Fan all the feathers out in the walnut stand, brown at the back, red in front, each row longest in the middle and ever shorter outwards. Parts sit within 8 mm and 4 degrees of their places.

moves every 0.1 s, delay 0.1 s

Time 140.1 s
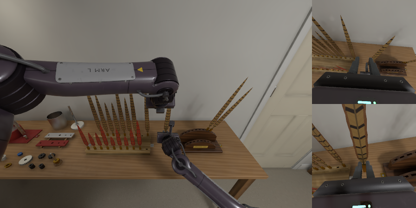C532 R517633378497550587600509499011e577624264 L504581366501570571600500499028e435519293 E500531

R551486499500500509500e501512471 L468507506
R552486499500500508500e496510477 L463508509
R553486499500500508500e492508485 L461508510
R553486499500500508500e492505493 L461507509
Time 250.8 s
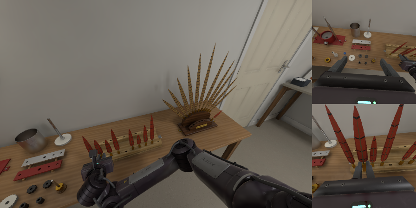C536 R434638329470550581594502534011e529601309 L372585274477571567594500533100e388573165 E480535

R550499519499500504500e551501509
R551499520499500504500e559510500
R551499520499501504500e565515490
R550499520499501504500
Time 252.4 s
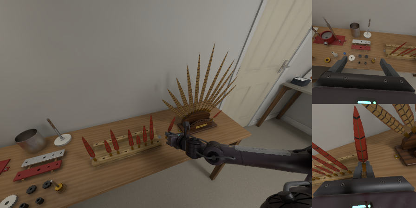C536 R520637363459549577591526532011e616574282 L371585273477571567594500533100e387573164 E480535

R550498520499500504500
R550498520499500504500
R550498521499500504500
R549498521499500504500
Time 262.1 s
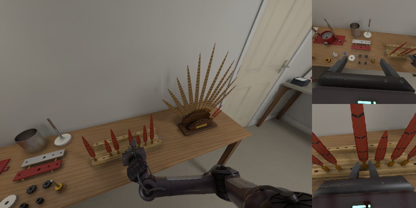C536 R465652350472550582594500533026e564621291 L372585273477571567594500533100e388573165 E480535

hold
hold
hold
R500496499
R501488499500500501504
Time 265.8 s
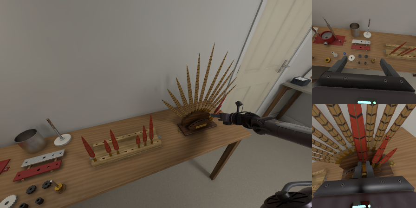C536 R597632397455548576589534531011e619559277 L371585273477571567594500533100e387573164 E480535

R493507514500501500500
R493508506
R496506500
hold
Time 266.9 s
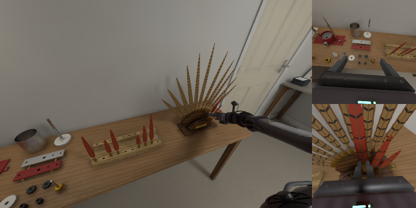C536 R595636402456548576589534530011e618568280 L371585273477571567594500533100e387573164 E480535

R499499499
hold
hold
R499500498
hold
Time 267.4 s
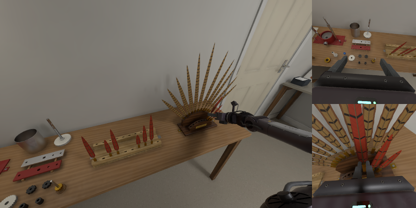C536 R594636402456548576589534530011e618568280 L371585273477571567594500533100e387573164 E480535

R499502498
R498503498
R498505498
R497505498
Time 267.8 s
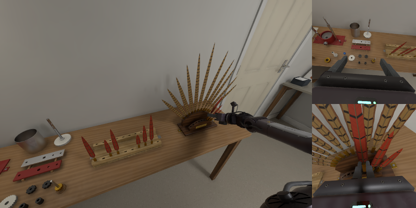C536 R594637402456548576589534530011e618568280 L371585273477571567594500533100e387573164 E480535

R498503498
hold
hold
R498503498
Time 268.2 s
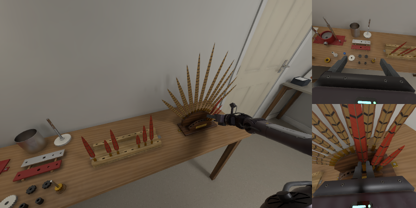C536 R593639402456548576589534530011e617569280 L371585273477571567594500533100e387573164 E480535

R497507497
R496509497
R496508497
R497505498
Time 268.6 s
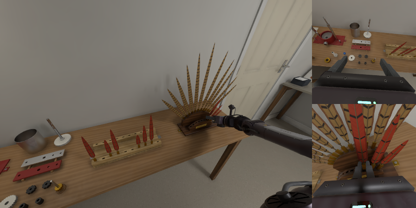C536 R592642401456548576589534530011e617570281 L371585273477571567594500533100e387573164 E480535

R498502498500499500510
R499501498500499500504
hold
hold
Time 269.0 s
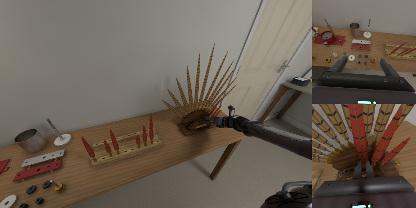C536 R592643401455547576589534531011e617572281 L371585273477571567594500533100e387573164 E480535

hold
hold
R501497498
R503496491
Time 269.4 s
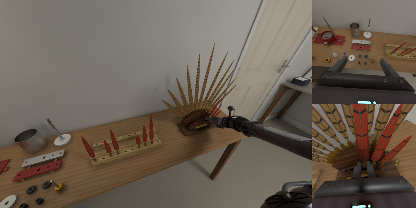C536 R592644401455548576589534531015e617572281 L371585273477571567594500533100e387573164 E480535

R505495484
R504494477
R497494473501500500511
R480497474501500499500
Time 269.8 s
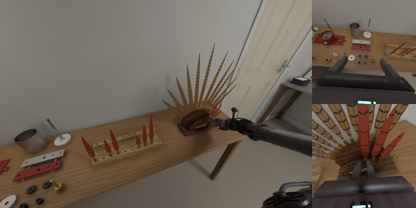C536 R593642394456548576589534531015e619565278 L371585273477571567594500533100e387573164 E480535

R463500477501500498500
R454501479501500497500
R451501479501500497500
R450501478501500497500
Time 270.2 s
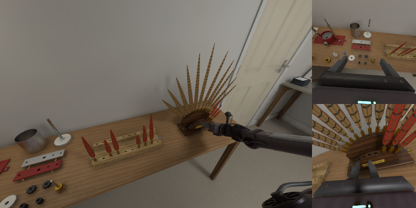C536 R577642384457548577590530531026e620558276 L371585274477571567594500533100e387573164 E480535

R451501478501500497500
R451502478501500497500
R451502478501500497500
R451502478501499497500
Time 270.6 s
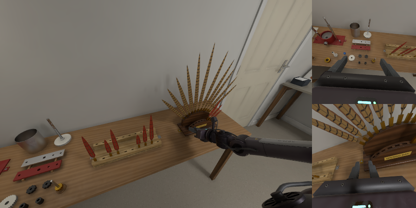C536 R555643375460549577592526531026e620559277 L371585274477571567594500533100e387573164 E480535

R451501479502499497500
R451501479502500498500
R451501478501500498500
R451502478501500497500e488535510
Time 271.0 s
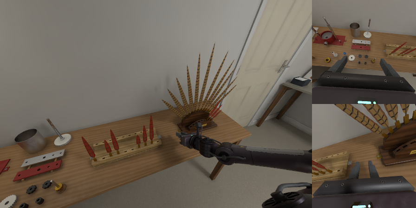C536 R533644366462549578592521532026e618570279 L371585274477571567594500533100e387573164 E480535

R451502479501500497500
R451501479501500497500
R452503478501500497500
R452502478502500498500
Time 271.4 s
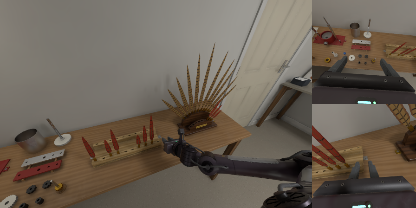C536 R511645358464550579593516532026e612586283 L371585274477571567594500533100e387573164 E480535

R451502478502500498500
R451502478501500497500
R452502479501500497500
R452501479502500497500
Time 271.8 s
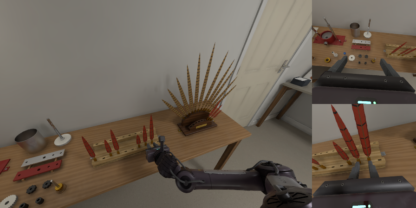C536 R490646349466550580594512532026e596606287 L371585273477571567594500533100e387573164 E480535

R452501478502500497500
R452501478501500497500
R452501479501500497500
R452501479502500497500
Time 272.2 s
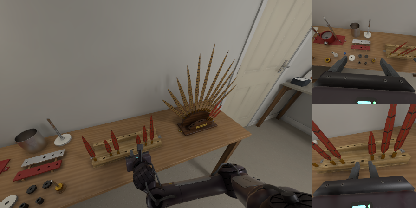C536 R468647340468550581594507533026e570618292 L372585273477571567594500533100e388573164 E480535

R452502478501500497500
R452501478501500498500
R452501479501500498500
R451501481501500498500e446493490
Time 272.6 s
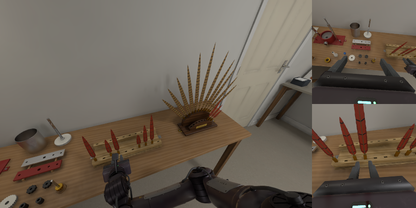C536 R447649331471550582594502533026e543622291 L372585273477571567594500533100e388573165 E480535

R451502483e450486496
R455503489e459485497
R461504495e469488495
R473504507e483494494
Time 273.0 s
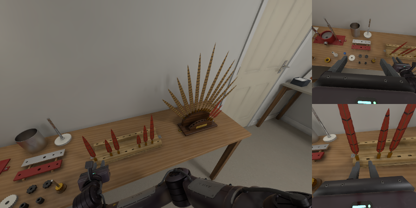C536 R426650326472549582595500532026e522617288 L372585274477571567594500533100e388573165 E480535

R484505516e494498497
R492505518e499499501
R496504516e500500502
R499503510
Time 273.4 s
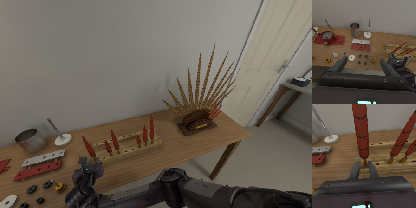C536 R418652333472550582595500533026e517615287 L372585274477571567594500533100e388573165 E480535

hold
hold
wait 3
R502499500
hold
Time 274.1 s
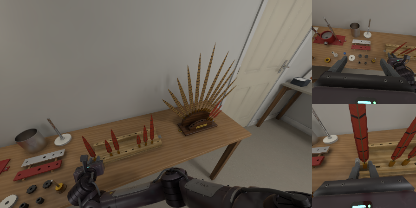C536 R418653334471550582594500533026e517615287 L372585274477571567594500533100e388573165 E480535

hold
hold
R502499499500500500481
hold
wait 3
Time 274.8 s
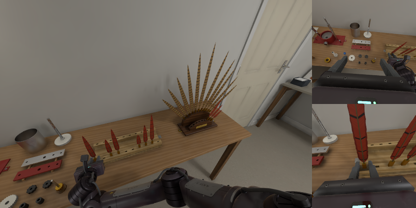C536 R418653334471550582594500533024e518615287 L372585274477571567594500533100e388573165 E480535

hold
hold
hold
R500494499500500500504
R500486499
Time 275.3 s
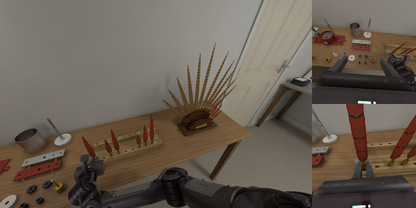C536 R418653334472550582594500533011e518615287 L372585274477571567594500533100e388573165 E480535

R501477498
R501470497e499487515
R505471490e499483519
R511478479e498481520
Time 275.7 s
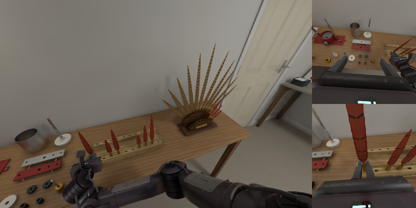C536 R418643332471550582594500533011e517612292 L372585273477571567594500533100e388573164 E480535

R519487479e503480523
R530493491
R540496506500501501500
R547497516
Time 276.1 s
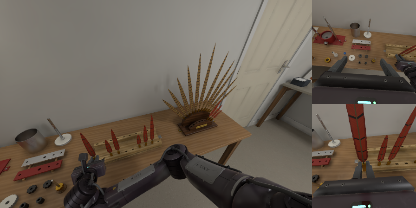C536 R428638327471550582594500533011e520603303 L372585274477571567594500533100e388573165 E480535

R552497521499500501500
R553497522499500501500
R553497522500501502500
R552496521500501502500
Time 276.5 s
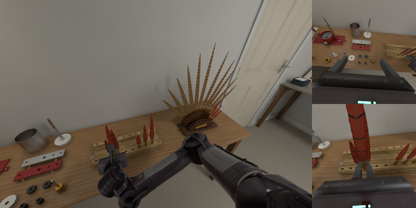C536 R449637335470550581594503533011e540599312 L372585273477571567594500533100e388573164 E480535

R551497521
R551497521500500501500
R552497521500500502500
R552497521500500502500e570511460
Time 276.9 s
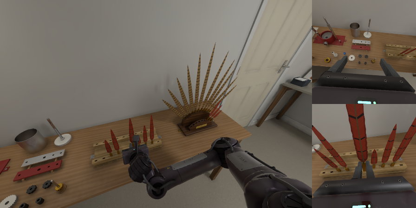C536 R472636344469550581594505533011e567602309 L372585273477571567594500533100e388573164 E480535

R552497521e565502458
R552497521500500502500
R551496521
R551497521499500501500
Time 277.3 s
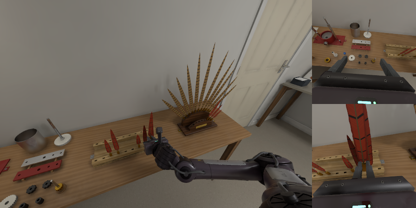C536 R494634353468550581594508532011e595602292 L371585273477571567594500533100e387573164 E480535

R551497521499500501500
R551497521499500501500
R551497521499500501500
R551497521499500502500
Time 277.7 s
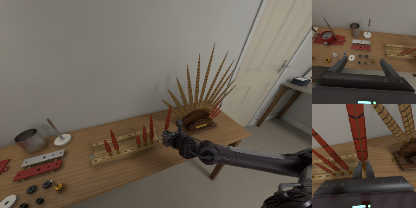C536 R516633362467550580594509533011e612584283 L371585273477571567594500533100e387573164 E480535

R551496521
R551496521500500501500
R551497521500500501500
R551497521500500502500
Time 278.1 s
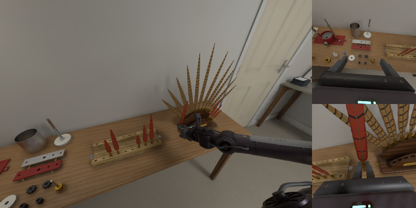C536 R538632372466550579594512533011e619564278 L371585273477571567594500533100e387573164 E480535

R551496521
R551497521499501501500
R551497521499501501500
R551497520500500501500
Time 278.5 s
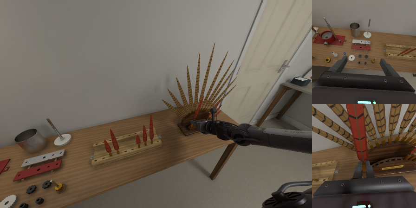C536 R561631381465550579594514532011e620552275 L371585274477571567594500533100e387573164 E480535

R551497520500500501500
R551496520500500502500
R544497520
R532498520
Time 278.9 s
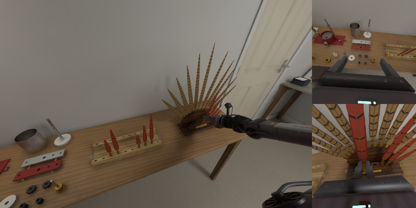C536 R585630391463550579593517533011e620551275 L371585274477571567594500533100e387573164 E480535

R517501520499501500500
R502504520
R495508515
R495509507
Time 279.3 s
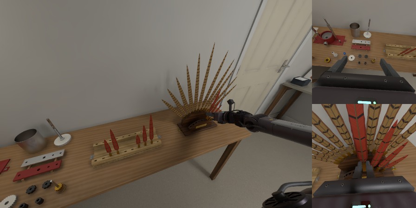C536 R589631399464550578593518532011e619558277 L371585273477571567594500533100e387573164 E480535

R497507501
hold
hold
hold
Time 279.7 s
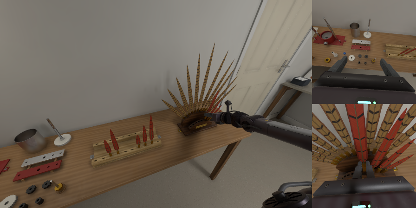C536 R588634400464550579593517532011e619563278 L371585273477571567594500533100e387573164 E480535

hold
hold
hold
R499498498
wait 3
R499501498
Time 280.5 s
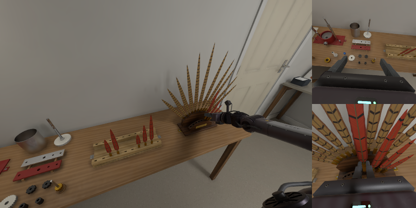C536 R587634400464550579593517532011e619563278 L371585273477571567594500533100e387573164 E480535

R499502498
R499503498
R499503498
R499505498
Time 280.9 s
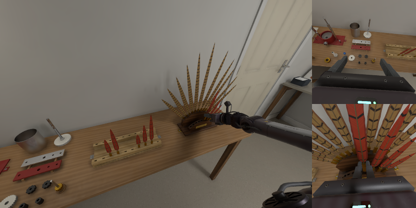C536 R587635400464550579593517532011e619563278 L371585273477571567594500533100e387573164 E480535

R499506498
hold
hold
R500499499
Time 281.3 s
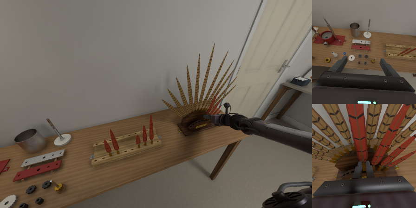C536 R587638399464550579593517532011e619565278 L371585273477571567594500533100e387573164 E480535

hold
R499499499
R499503498
R498507498
R498509498
R498508498
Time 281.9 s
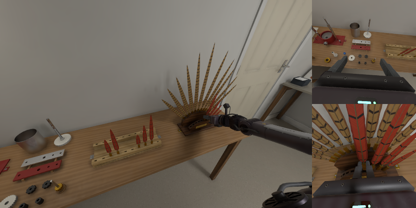C536 R586639399464550579593517532011e618566279 L371585273477571567594500533100e387573164 E480535

R498505498
R499503498500499500510
R499501498500499500504
hold
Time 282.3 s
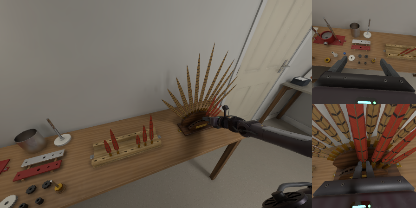C536 R586642399464550579593517532011e618568279 L371585273477571567594500533100e387573164 E480535

hold
hold
hold
R501498498
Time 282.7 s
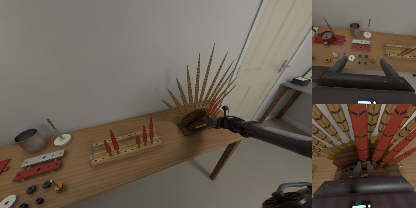C536 R586643399463550578593517532015e618568279 L371585273477571567594500533100e387573164 E480535

R503496492
R505495485
R503494477
R497494472501500500511
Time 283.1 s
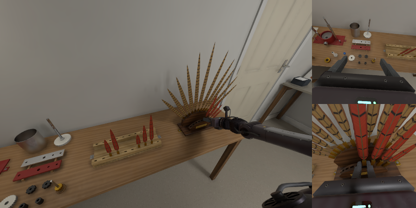C536 R587642396464550578593517532015e619564278 L371585273477571567594500533100e387573164 E480535

R482498473501500499500
R466502476501500498500
R456504477501500497500
R454504477502500497500
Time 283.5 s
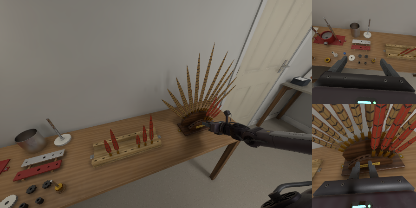C536 R579641385464550579593515532026e620555276 L371585274477571567594500533100e387573165 E480535

R453505476502500497500
R454505476501500497500
R453505476501500498500
R454505476501500498500
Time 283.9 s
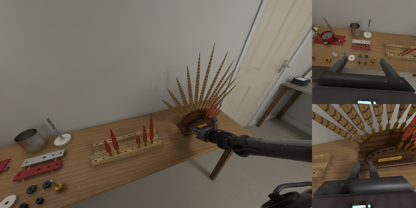C536 R559643375467550580594510532026e620558277 L371585274477571567594500533100e387573164 E480535

R454505476501500497500
R454505477502499497500
R453505476502499497500
R453505476501500497500
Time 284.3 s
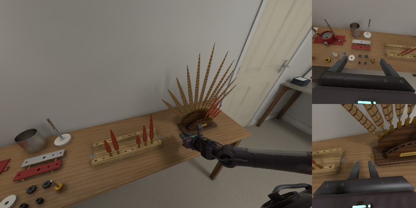C536 R538646366469550581594506533026e618571278 L371585274477571567594500533100e387573164 E480535

R454504477501500498500e483544505
R454505478501500498500
R452504480
R452504483501500499500
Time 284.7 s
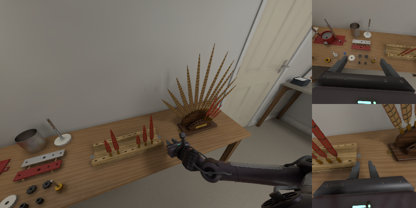C536 R518648356471550582594501533026e611591280 L371585274477571567594500533100e387573164 E480535

R456504489
R462504496
R473504507
R484505517
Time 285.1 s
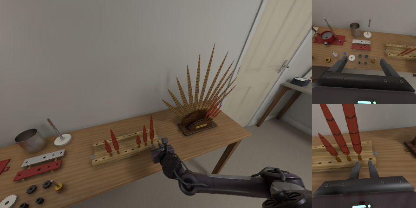C536 R498650352472550582595500533026e596609282 L371585274477571567594500533100e387573165 E480535

R492504519
R496503515
R498501508
hold
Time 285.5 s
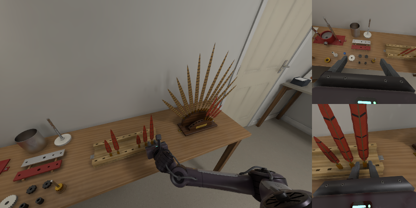C536 R493653359472550582595500533026e591612284 L371585273477571567594500533100e387573164 E480535

hold
hold
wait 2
R502501500
R503501500
